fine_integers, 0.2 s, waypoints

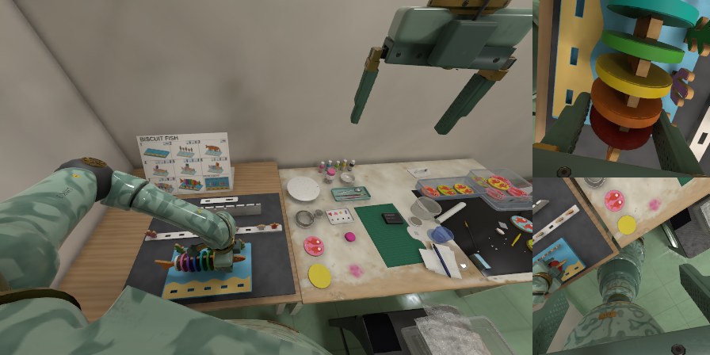R 398 -105 594, 0 0 -100, 0 -100 0, 110. L 288 200 98, 0 0 -100, 94 34 1, 59. Base. Camera 105 21 723, 67 18 -71, 26 -96 0
39811,-10545,59365,-31415,-14,41,11000,28815,19987,9797,18073,25681,92,5896,0,0,0

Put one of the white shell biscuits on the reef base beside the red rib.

39803,-10529,59370,-31415,-13,40,11000,28829,19997,10035,18071,25679,109,5896,2,-11,0
